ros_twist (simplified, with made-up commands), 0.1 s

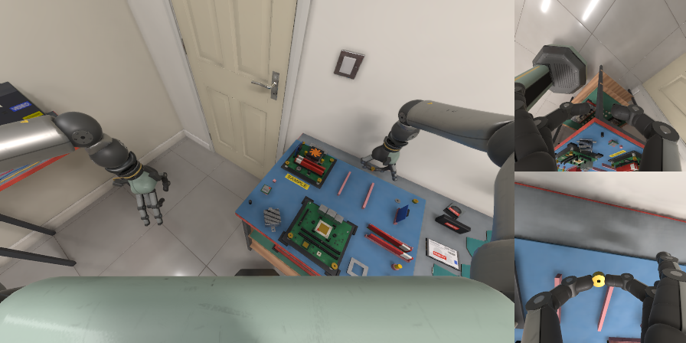R 592 -527 58, 0 -5 -100, -36 -93 5, 13, tips 0 -18 128, 23 86 141, 0 13 130, -23 89 140. L 419 332 136, -1 -18 -98, 100 1 -1, 27, tips 0 24 129, 23 -102 129, 0 -21 130, -23 -102 129. Base. Head 0 54. Camera 128 0 691, 58 0 -81, 0 -100 0

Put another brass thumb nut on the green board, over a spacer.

right_twist: {linear: {x: -0.093, y: 0.181, z: 0.021}, angular: {x: -0.01, y: -0.01, z: 0.32}}
right_gripper: {position: 0.000}
right_thumb: {thumb_x: 0.000, thumb_y: 0.000, thumb_z: 0.000}
right_index: {index_x: 0.000, index_y: -0.020, index_z: 0.012}
right_middle: {middle_x: 0.000, middle_y: 0.000, middle_z: 0.000}
right_ring: {ring_x: 0.000, ring_y: 0.000, ring_z: 0.000}
left_twist: {linear: {x: 0.000, y: 0.000, z: 0.000}, angular: {x: 0.00, y: 0.00, z: 0.00}}
left_gripper: {position: 0.027}
left_thumb: {thumb_x: 0.000, thumb_y: 0.000, thumb_z: 0.000}
left_index: {index_x: 0.000, index_y: 0.000, index_z: 0.000}
left_middle: {middle_x: 0.000, middle_y: 0.000, middle_z: 0.000}
left_ring: {ring_x: 0.000, ring_y: 0.000, ring_z: 0.000}
cmd_vel: {linear: {x: 0.000, y: 0.000}, angular: {z: 0.00}}
head: {pan: 0.00, tilt: 0.00}
